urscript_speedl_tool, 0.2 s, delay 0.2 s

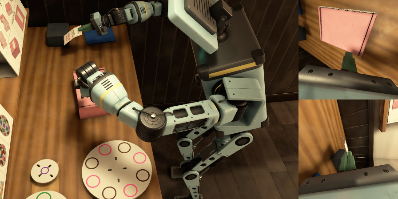R -275 1029 1372, -93 36 -10, -35 -93 -8, 0. L -206 1039 960, -19 90 39, 20 42 -88, 0. Base. Camera 2092, 5 74 67, 100 -7 0

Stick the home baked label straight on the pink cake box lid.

speedl(in_tool([0.227, -0.021, -0.064, 0.08, 0.01, -0.04]), a=5) # right
rq_move(255) # right
speedl(in_tool([0.000, 0.000, 0.000, 0.00, 0.00, 0.00]), a=5) # left
rq_move(255) # left
set_base([0.000, 0.000, 0.00])
